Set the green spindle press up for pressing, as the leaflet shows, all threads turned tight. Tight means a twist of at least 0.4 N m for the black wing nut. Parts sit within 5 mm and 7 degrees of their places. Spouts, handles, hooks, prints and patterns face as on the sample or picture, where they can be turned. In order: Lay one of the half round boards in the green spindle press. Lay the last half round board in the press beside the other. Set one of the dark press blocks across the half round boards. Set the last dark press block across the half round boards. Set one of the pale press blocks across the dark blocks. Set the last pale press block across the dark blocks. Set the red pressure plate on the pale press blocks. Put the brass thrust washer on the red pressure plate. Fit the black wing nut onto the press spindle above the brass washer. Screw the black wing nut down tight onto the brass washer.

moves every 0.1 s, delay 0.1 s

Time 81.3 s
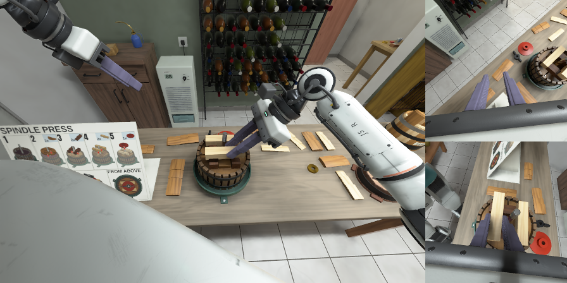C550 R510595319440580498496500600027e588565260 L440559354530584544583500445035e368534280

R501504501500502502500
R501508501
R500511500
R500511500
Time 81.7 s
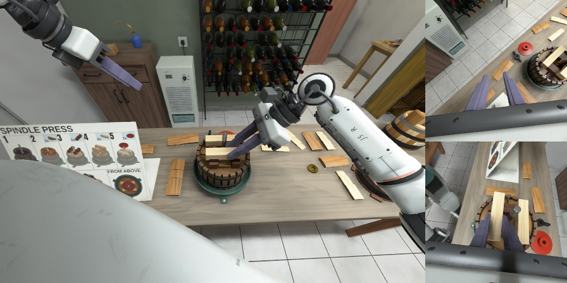C550 R511597319439579499498500600027e589567259 L440559354530584544583500445035e368534280

R500509500
R500508500
R500507500
R500505500
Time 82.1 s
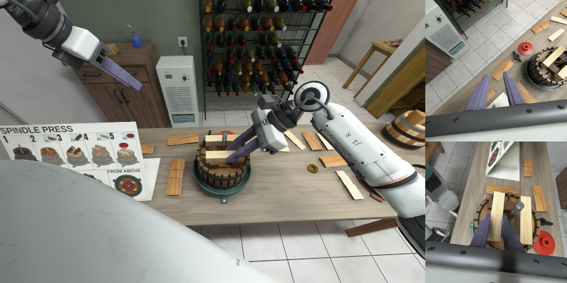C550 R511601319439579499498500600027e589569258 L440559354530584544583500445035e368534280

hold
hold
R500501500500500500510
R500501500500500500508
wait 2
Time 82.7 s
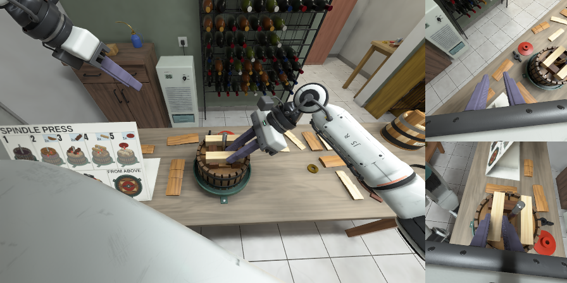C550 R511602319439579499498500600029e589569258 L440559354530584544583500445035e368534280

R502496500 L504502501499500501530
R505487500 L510506503498499501500
R510479500499501499500 L520513505497497500500
R514472499499503498500 L529519508496495501500
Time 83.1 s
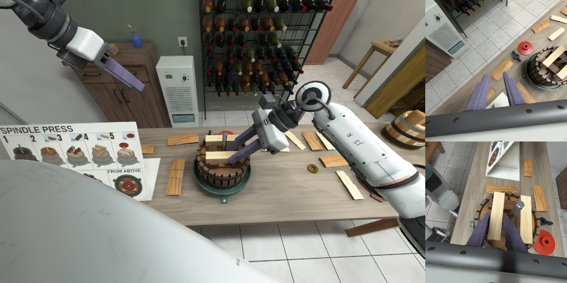C550 R512600319439579499498500600035e589568258 L442561355529585543584500445035e370534283

R517475497498507497500 L535522510495494501500
R517486494496512495500 L538524510494493501500
R516494492494515493500e507496497 L540525510494493502500e530501540
R516495492495516493500e510496494 L541525511495493502500
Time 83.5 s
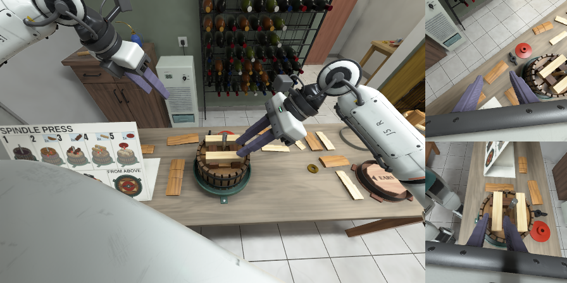C550 R518590318443582502509503600035e594563257 L457570359524589539588497453065e378535298

R517495492496517494500 L540524511495493501500
R517496492496517494500 L540526510495493501500
R516496492496517494500 L540525510495493502500
R516495492497518494500 L540525510495493502500
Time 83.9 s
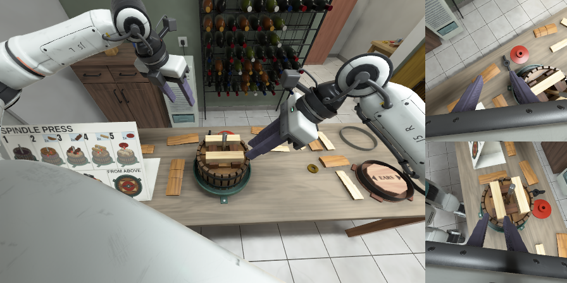C550 R526588314453588510535508593035e599561254 L475581363517593533593496463065e395536314

R517495491497518495500 L540525510496493502500
R517495491498518495500 L539525510496493502500
R516495492498518495500 L540524511496493502500
R516495492499518496500 L540525511496493502500
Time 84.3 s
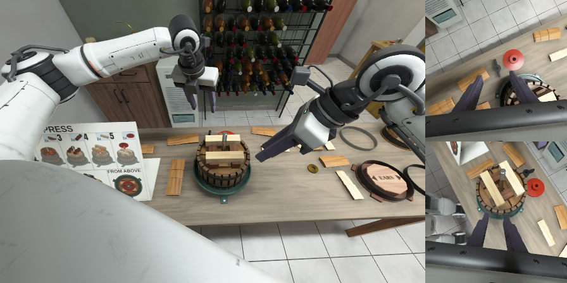C550 R533586310465592518560507580035e604558250 L492592368510596527597497474065e415539325

R517495492499518496500 L539524510496493502500
R517494492500518497500 L536522510497493502500
R516494492501518497500 L530518509498495501500
R516494492501519497500 L521513506498496500500
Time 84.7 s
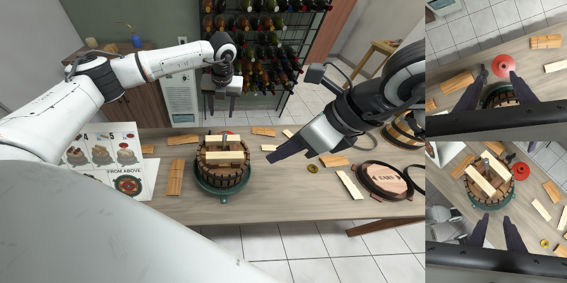C550 R540584307476594526580504560035e608555247 L509603372503598521599500485065e438543329

R516494492501519498500e511486491 L512507504
R517494492502518498500e511484490 L505503502500499500500
R517494492503518498500e510490490
R516495492503518499500e509487490
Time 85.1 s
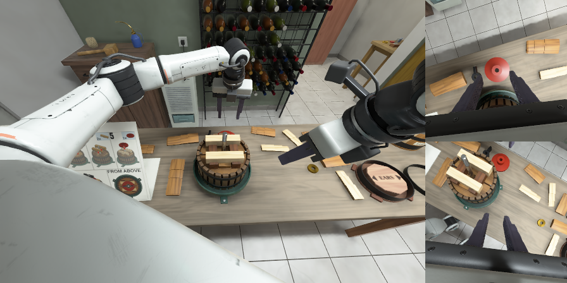C550 R548581303488593533594499535035e612550243 L516607374502598519599500489065e446544329

R516495492504518499500e510484489
R516493492505518500500e507488490
R517493491505518500500e509489488
R517493492505518500500e508486489
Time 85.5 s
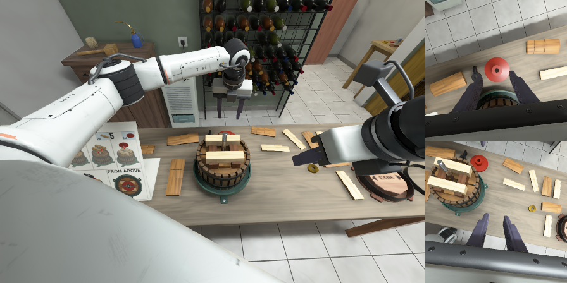C550 R555578299500591541600497508035e616545238 L516607374502598520599500489065e446544329

R516494492506518500500e508488489
R516494492506517501500e506490489
R514495493506514501500e506491489
R510496495504511501500e505491492
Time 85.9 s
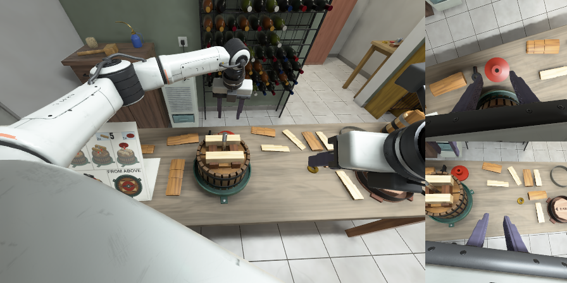C550 R562576296511587548598498480035e620540233 L516607374502598520599500489065e446544329

R506497497502507500500e502492497
hold
R501500500500500500500
R500501500
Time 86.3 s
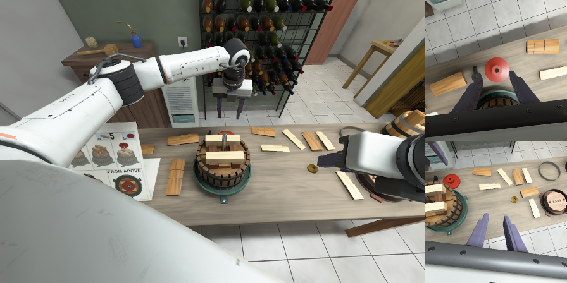C550 R565574294516585550595500470035e621537231 L516607374502598520599500489065e446544329

hold
Le500493501
Le499488501
Le499484501
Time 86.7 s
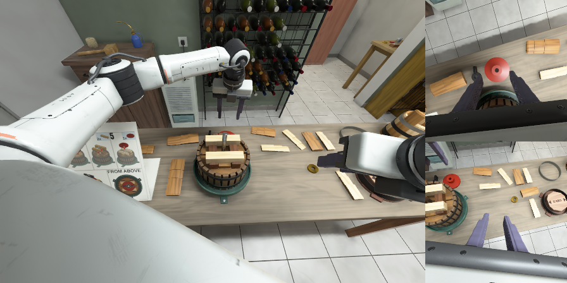C550 R565574294516585550595500470035e621537230 L516607373502598519599500489065e446543329

Le500482501
Le499483501
Le501489499
hold
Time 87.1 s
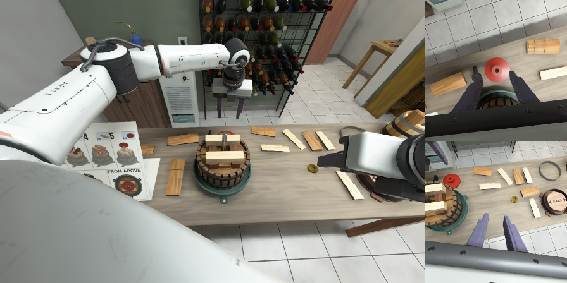C550 R565574294516585550595500470035e621537231 L516607374502598520599500489065e446536329

hold
R500500500 L500508500
L500518500
L500530500
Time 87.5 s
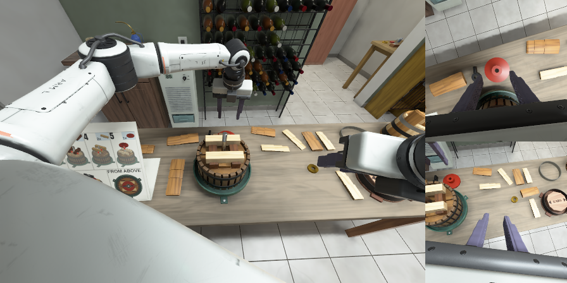C550 R565574294516585550595500470035e621537231 L516608374502598520599500489065e446535329

L500538500
L500540501
L500537502
L500528502
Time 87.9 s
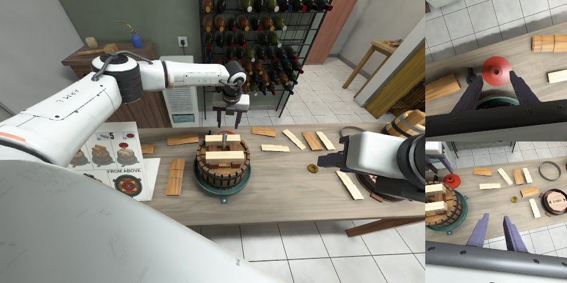C550 R565574294516585550595500470035e621537231 L516623374502598519599500489065e448543329

L500519502
L500510501
L500503500
hold
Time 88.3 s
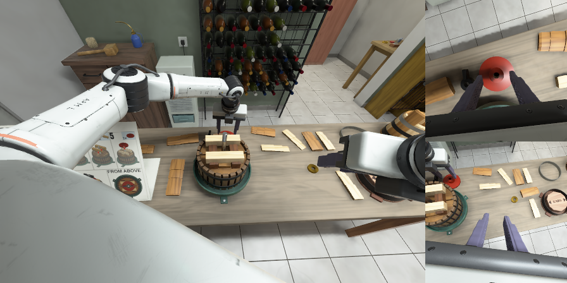C550 R565574294516585550595500470035e621537230 L516632374502598519599500489065e450547328

hold
hold
L500505501
L500510501
L500514501
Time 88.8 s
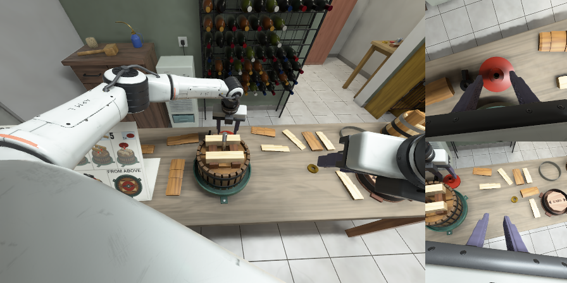C550 R565574294516585550595500470035e621537231 L516634375502598520599500489065e450548328

L501514502
L501512502
L500510501
hold
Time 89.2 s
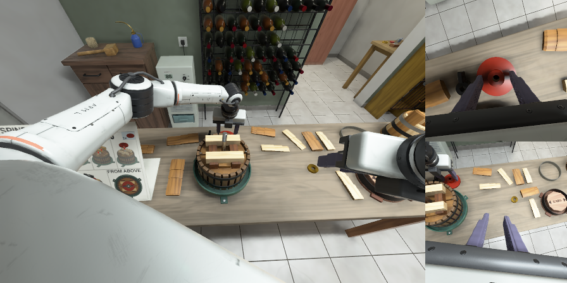C550 R565574294516585550595500470035e621537230 L516640375502598519599500489065e452551327

L500501500
hold
L500500500500500500460
L500500500500500500460
L500500500500500500460
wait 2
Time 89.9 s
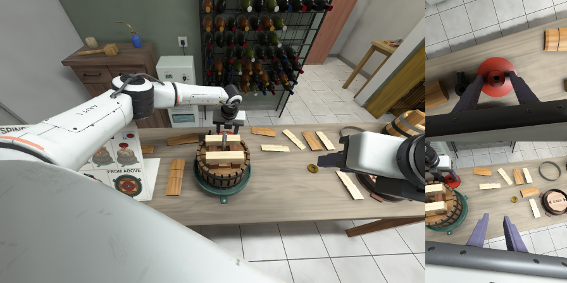C550 R565574294516585550595500470035e621537230 L516640375502598520599500489065e452552327

L500500500500500500460
L500500500500500500490
L500500500500500500490
L500500500500500500490
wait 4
L500491500
L500480500
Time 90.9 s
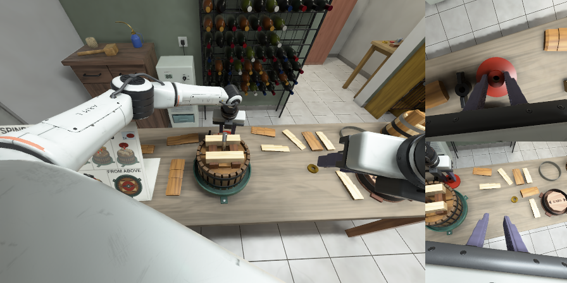C550 R565574294516585550595500470035e621537230 L516640375502598519599500489039e452552327

L501463500500502499500
L501450497500504500500
L500445495500506500500
L500445493500508500500
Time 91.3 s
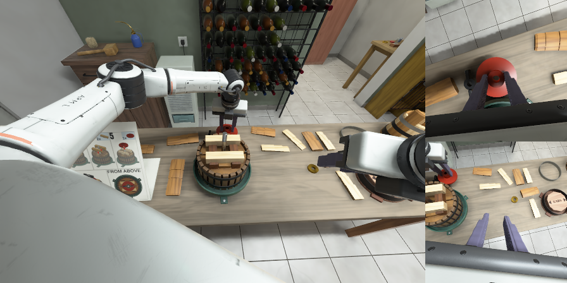C550 R565574294516585550595500470035e621537230 L516625374503598519599500485039e448545328

L499446492500509500500
L500446491500509500500
L499446490500509500500
L499446488500510500500
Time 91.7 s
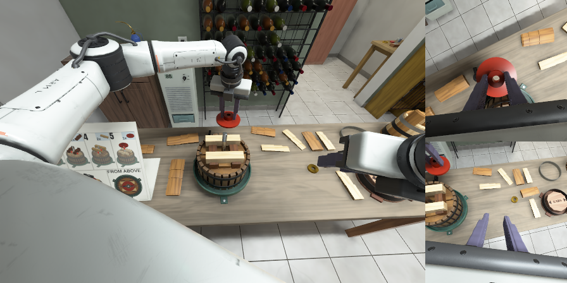C550 R565574294516585550595500470035e621537230 L515602371505598518596500472039e443534329

L497449484500510500500e490476498
L497452476500511500500e485476496
L495460467500512500500e482481496
L494468459500513500500e480486496
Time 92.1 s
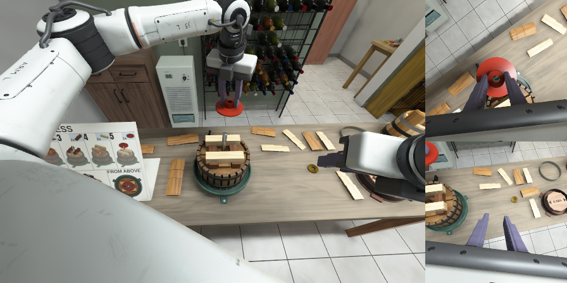C550 R565574294516585550595500470035e621537230 L514581362508598517590500456039e438524328

L492480454500512500500e480491496
L492490451500511500500e480494496
L492498451500510500500
L493502455500509500500
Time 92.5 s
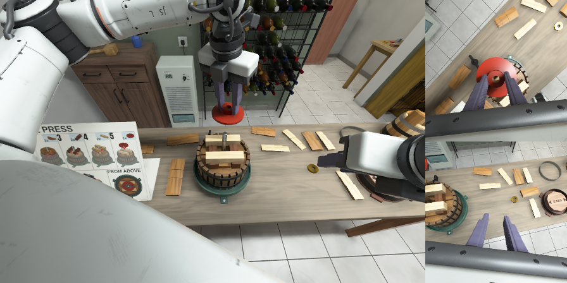C550 R565574294516585550595500470035e621537230 L510575342511598516581501441039e429520327

L494504465499506500500
L496503477499504500500
L499501489
hold
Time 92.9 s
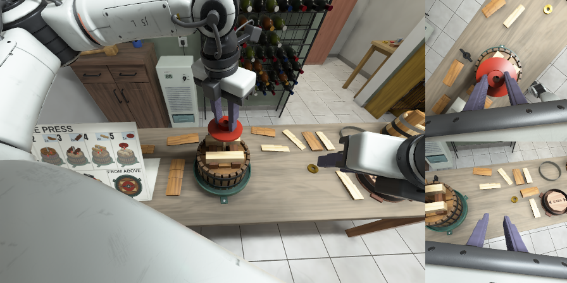C550 R565574294516585550595500470035e621537230 L508577329512598515575501434039e425520326

hold
hold
L500500499500500499500
L500502499
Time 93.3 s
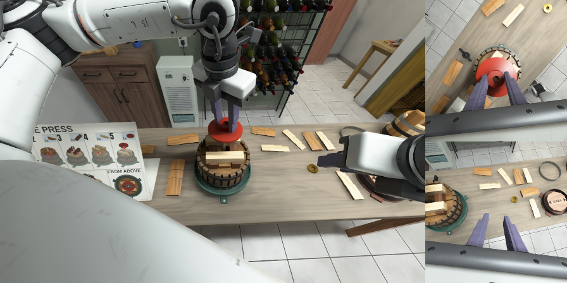C550 R565574294516585550595500470035e621537230 L508577329512598515575500434039e425521326

L500503499
L500505499
L500507499
L500508500
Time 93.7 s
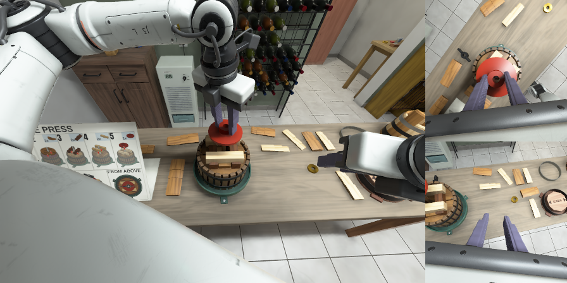C550 R565574294516585550595500470035e621537230 L508580328513598515575500434039e425522326

L500511500
L500515500
L499517499
L500516499
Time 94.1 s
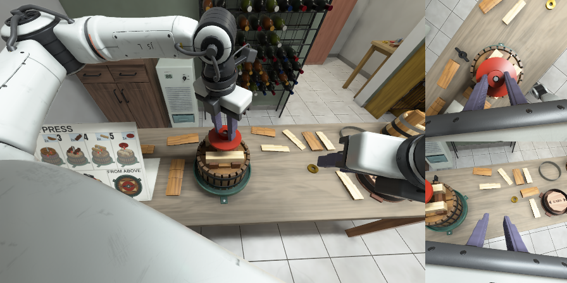C550 R565574294516585550595500470035e621537230 L508587329513598515575500434039e425525327

L500516499
L500515499
L500511500
L499506500
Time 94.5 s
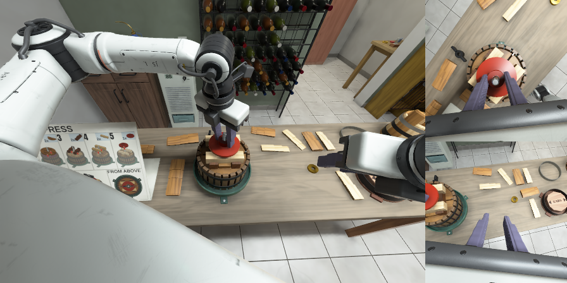C550 R565574294516585550595500470035e621537230 L508595328513598514575500434039e425529327

L499502500
L500499499
hold
hold
L500501499500500500515
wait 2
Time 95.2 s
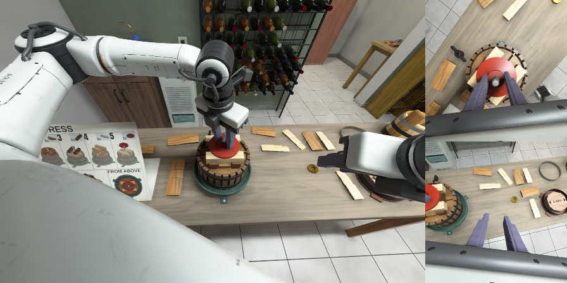C550 R565574294516585550595500470035e621537230 L508596329513598515575500434039e425530328

hold
hold
hold
R503503502500500500523 L499496500
R507509506 L499488499
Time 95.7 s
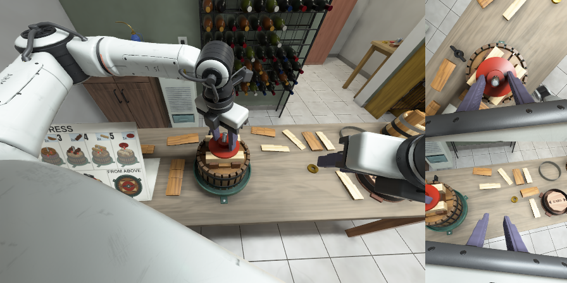C550 R565574294516585550595500470035e621537230 L508596328513598515575500434054e425530328

R513517511499501500500 L498477498e497486498
R519525517498502501500 L496468499
R523531520498502501500 L491461502502499499500
R526534522499502501500 L483457506504498497500
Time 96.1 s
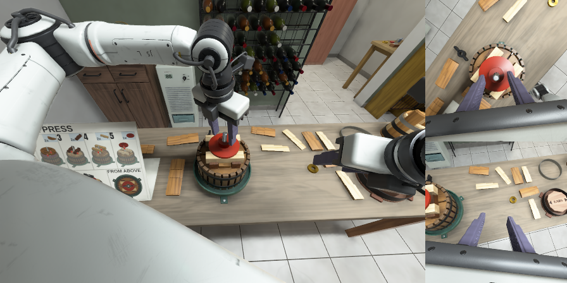C550 R571581299516586549595500468058e622541227 L507587328513598515575500434054e424525327

R527535523499502501500 L475457509504498497500
R526535523498502500500 L471459511505498497500
R526535524498502500500 L468465514505498496500
R526535524499502501500 L462474516505497496500
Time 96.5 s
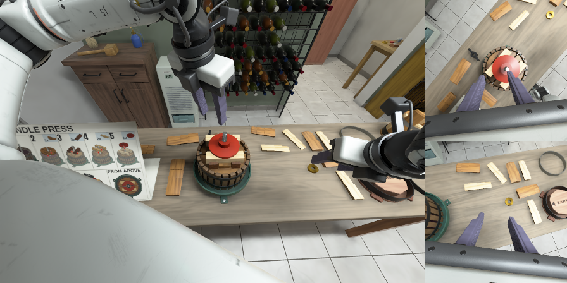C550 R582597309517588545594500465058e622548224 L497568332517596522577501436054e412519322

R526535524499501501500e497509502 L456484517505497497500
R526535524499501500500 L453492518505498497500
R527535524499502500500 L453497519505498497500
R526536524498502501500 L452499519505497497500
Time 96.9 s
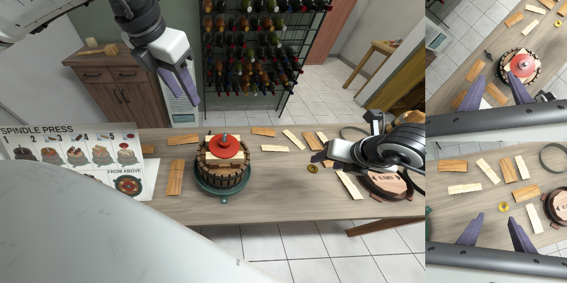C550 R594613319517589542593500463058e621553226 L479560339523593530579500439054e393523312

R523535521499502501500 L453500518505497497500
R517534517 L453500518505498496500
R510529513500501500500 L453499518505498497500
R505522509 L456499517505498497500
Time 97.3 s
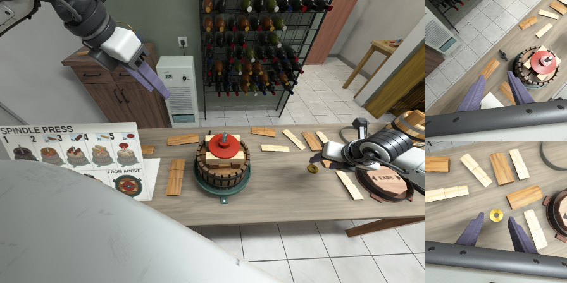C550 R605629328517590540592500461058e617559230 L458560347527589538581500442054e377531295

R502514505 L464499514504498497500
L474499510
R500501501 L485500506501499499500e496506490
Re501498501 Le499505497
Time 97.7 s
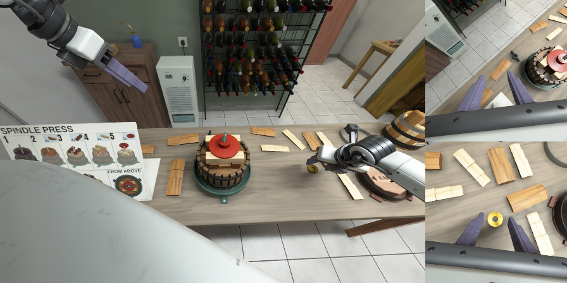C550 R606635330517590539592500460058e615562233 L442560354530585543583500444054e369536282

L499500501
L500499500
hold
hold
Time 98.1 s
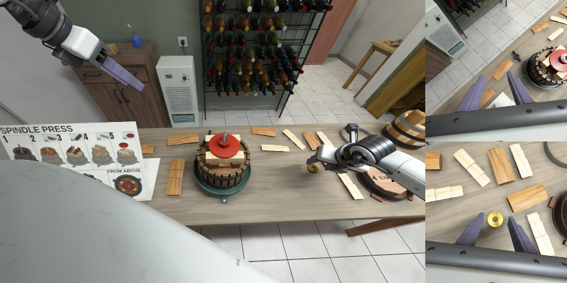C550 R606635330517590540592500460058e615561233 L440559354530585544583500444054e369536282

R500505501
R500510502
R501513503
R501513503
